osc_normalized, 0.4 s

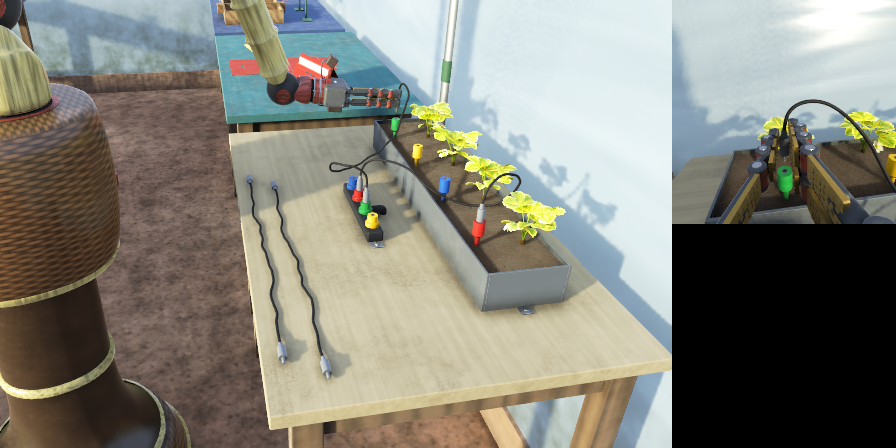R 893 -79 181, 89 -45 -9, -45 -89 1, 12. Base. Camera -36 -1260 670, 47 73 -50, 84 -54 2

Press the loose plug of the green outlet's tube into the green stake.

[0.002, -0.004, -0.008, 0.000, 0.000, 0.000, 1.00, 0.000, 0.000, 0.000]
